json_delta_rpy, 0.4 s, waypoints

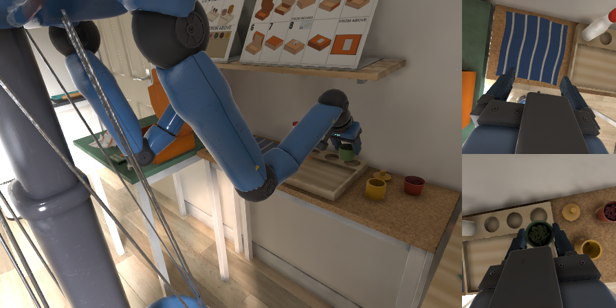R 657 -256 109, 58 1 -82, 1 -100 0, 54. L 516 145 170, 50 1 -86, 0 -100 -1, 94. Base. Camera -181 -608 526, 61 66 -44, 71 -70 -8

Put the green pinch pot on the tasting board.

{"right": {"position": {"x": 37.6, "y": 110.2, "z": -11.3}, "rotation": {"roll": 0.2, "pitch": -0.1, "yaw": 0.1}, "grip": 0.47}, "left": {"position": {"x": -0.1, "y": 0.0, "z": 0.0}}, "base": {"forward": 0.1, "left": 0.0, "turn_left": 0.0}}
